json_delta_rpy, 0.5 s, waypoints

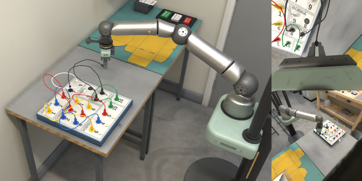R 730 124 165, 2 0 -100, 50 -87 1, 10. Camera -1 1363 1284, 30 -68 -67, -89 -45 6

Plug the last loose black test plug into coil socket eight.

{"arm": {"position": {"x": 50.2, "y": 75.4, "z": -5.2}, "rotation": {"roll": 13.5, "pitch": -22.5, "yaw": -16.6}, "grip": 0.00}}
